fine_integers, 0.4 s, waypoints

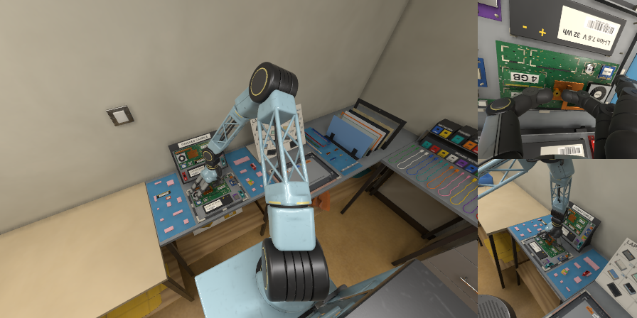R 649 40 24, -3 16 -99, -18 97 16, 13, tips 0 -20 158, 30 109 169, 0 17 161, -30 111 167. Base. Camera 12 168 935, 62 -30 -72, -44 -90 0
64899,4029,2354,2843,-31048,-2547,1327,0,-1968,15804,3034,10865,16894,0,1689,16071,-3034,11114,16741,0,0,0

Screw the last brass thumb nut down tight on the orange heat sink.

64814,3911,2302,15235,-26591,-1838,1233,0,-1868,15785,3034,12369,15796,0,1687,16025,-3034,12389,15758,-2,-1,-1
